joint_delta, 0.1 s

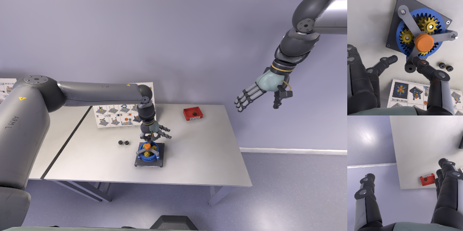R joints 142 41 -138 100 -75 34 47, 527 -325 397, 0 0 -100, 0 100 0, 126, tips 0 -75 145, 23 74 147, 0 74 147, -23 74 147. L joints 92 25 -112 91 -69 1 83, 538 133 123, 0 0 -100, -29 96 0, 30, tips 0 24 145, 23 -97 134, 0 -23 147, -23 -101 130. Torso joints 869. Base. Camera 134 3 746, 68 2 -73, 2 -100 0

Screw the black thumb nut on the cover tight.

R499498500498500501500500i500500500m500500500 L501499494452504519458499t500500500i500495496m500501500r500499499 B500500500
